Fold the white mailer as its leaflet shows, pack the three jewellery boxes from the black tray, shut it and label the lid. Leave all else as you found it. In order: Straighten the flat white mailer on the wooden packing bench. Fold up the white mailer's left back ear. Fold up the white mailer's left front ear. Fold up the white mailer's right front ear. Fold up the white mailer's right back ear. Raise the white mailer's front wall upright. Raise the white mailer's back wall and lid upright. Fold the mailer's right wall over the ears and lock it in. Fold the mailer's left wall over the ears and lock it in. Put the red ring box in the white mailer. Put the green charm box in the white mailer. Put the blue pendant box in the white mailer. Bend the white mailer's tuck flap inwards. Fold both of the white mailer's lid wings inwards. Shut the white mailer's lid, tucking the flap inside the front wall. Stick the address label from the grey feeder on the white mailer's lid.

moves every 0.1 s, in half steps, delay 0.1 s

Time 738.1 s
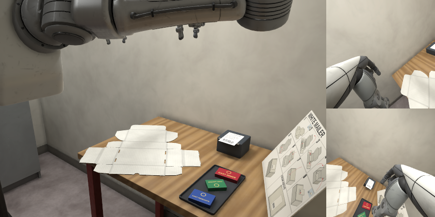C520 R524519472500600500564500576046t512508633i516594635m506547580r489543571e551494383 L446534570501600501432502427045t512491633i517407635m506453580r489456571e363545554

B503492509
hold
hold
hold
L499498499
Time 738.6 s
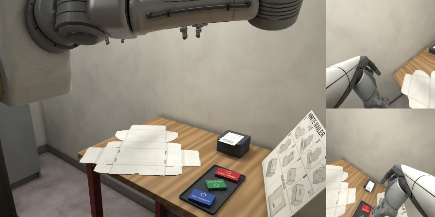C520 R526519475500600500562500579046t512508633i516594635m506547580r489543571e557494386 L444534570501600501434502425045t512491633i517407635m506453580r489456571e362545551

hold
hold
hold
hold
hold
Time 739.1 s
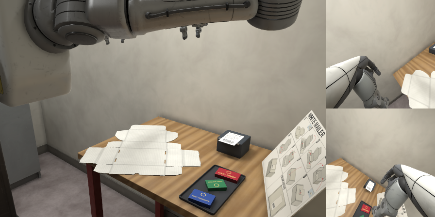C520 R526519475500600500562500578046t512508633i516594635m506547580r489543571e557494386 L445534570501600501434502425045t512491633i517407635m506453580r489456571e363545551

L498536470501512496500e455506493
L501576441504526493500e417512483
L498590429504530493500e424534470
L498590426503530491500e444556458
L501590429501530490500
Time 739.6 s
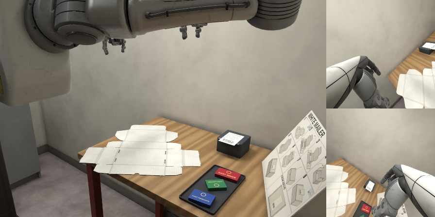C520 R526519475500600500562500579046t512508633i516594635m506547580r489543571e557494386 L445547561505600503424506435045t512491633i517407635m506453580r489456571e350548548

L502590431501530493500
L502590431501530493500
L502588431503530491500
L501588429503530491500
L499588431503530491500
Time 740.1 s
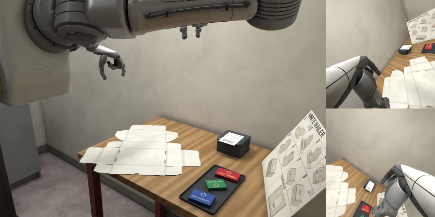C520 R526519475500600500562500578046t512508633i516594635m506547580r489543571e557494386 L446572542513599503409513460045t512491633i517407635m506453580r489456571e337565533

L499590431503530491500
L502590431503530491500
L502588431503530491500
L501588432503528491500
L501590432501528493500
